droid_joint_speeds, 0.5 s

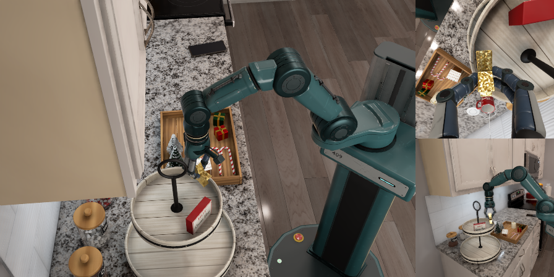R joints 30 8 30 85 1 64 -37, 474 -294 284, 1 2 -100, 100 -3 1, 15, tips 0 -14 122, 10 15 123, -10 15 123. Torso joints 890. Camera 1059 257 1280, -51 -45 -74, -65 76 -1

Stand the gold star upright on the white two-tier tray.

[0.00, -0.01, 0.07, 0.06, 0.00, -0.14, -0.06, 1.00, 0.000, 0.000, 0.000, 0.000, 0.000, 0.000, 0.000, 0.000, 0.000, 0.000]
